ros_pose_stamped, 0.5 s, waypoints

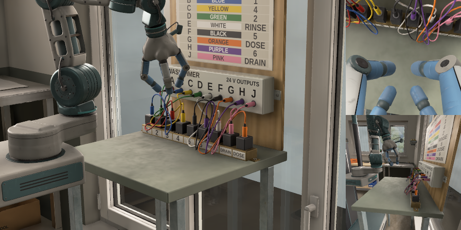R 440 -111 225, 30 8 -95, -55 -80 -24, 39, tips 0 -29 157, 29 0 157, 0 29 158, -30 0 158. Base. Camera -643 -1367 523, 64 73 -23, 75 -66 -2
pose: {position: {x: 0.4404, y: -0.1114, z: 0.2254}, orientation: {x: -0.939, y: 0.306, z: -0.129, w: 0.087}}
gripper: {position: 0.0394}
thumb: {thumb_x: 0.0000, thumb_y: -0.0294, thumb_z: 0.1573}
index: {index_x: 0.0291, index_y: 0.0000, index_z: 0.1572}
middle: {middle_x: 0.0000, middle_y: 0.0291, middle_z: 0.1578}
ring: {ring_x: -0.0295, ring_y: 0.0000, ring_z: 0.1576}
base: {forward: 0.0000, left: 0.0000, turn_left: 0.000}

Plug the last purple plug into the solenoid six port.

finished: true
